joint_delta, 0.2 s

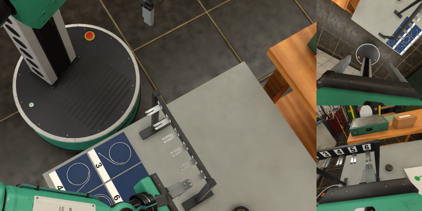R joints -64 131 39 92 9 30 -100, 686 -236 1081, 35 79 -50, 92 -40 2, 0. L joints 121 25 -84 109 -57 98 -92, 423 36 1311, 0 0 -100, 0 -100 0, 110. Torso joints 706. Camera 705 -417 2188, -16 27 -95, 81 58 2

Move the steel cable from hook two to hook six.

R498502501495501503500501
